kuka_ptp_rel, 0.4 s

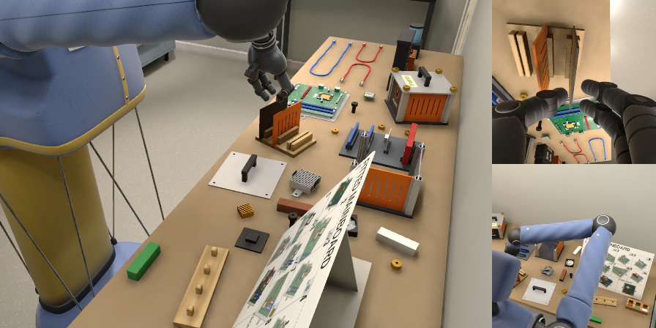R joints 101 6 -96 120 -61 -6 45, 511 277 139, 6 39 -92, -94 33 7, 16, tips 0 -20 176, 15 19 178, -15 18 178. Torso joints 647. Base. Camera 837 -772 662, -30 76 -57, 93 37 1

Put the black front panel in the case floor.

PTP_REL {A1 -1.73, A2 -0.82, A3 -1.67, A4 -0.70, A5 0.00, A6 -2.08, A7 -0.08}
GRIP(15.5)
